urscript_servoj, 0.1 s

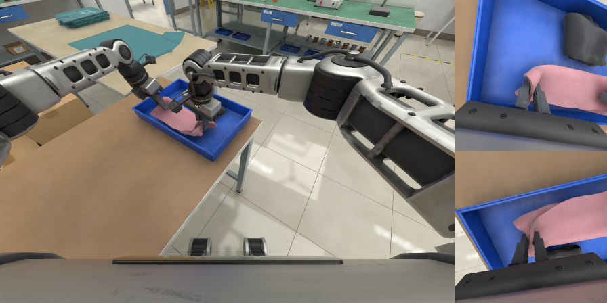R joints 83 -4 -94 60 -95 76 98, 499 89 859, 7 10 -99, 55 83 12, 12. L joints 78 36 -82 55 93 -73 -17, 603 255 860, 13 -25 -96, -56 -82 14, 10. Torso joints 385. Base. Head 0 55. Camera 112 0 1247, 57 0 -82, 0 -100 0
servoj([1.4485, -0.0713, -1.6457, 1.0416, -1.6588, 1.3326, 1.7120]) # right
rq_move(227) # right
servoj([1.3578, 0.6243, -1.4311, 0.9583, 1.6250, -1.2767, -0.2933]) # left
rq_move(231) # left
set_torso([0.385])
set_base([0.000, 0.000, 0.0000])
set_head([0.0003, 0.9601])

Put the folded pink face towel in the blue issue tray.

servoj([1.3989, -0.0839, -1.6727, 1.0082, -1.6864, 1.2851, 1.7076]) # right
rq_move(237) # right
servoj([1.3113, 0.5953, -1.4276, 0.9068, 1.6063, -1.2254, -0.3342]) # left
rq_move(241) # left
set_base([0.000, 0.000, 0.0001])
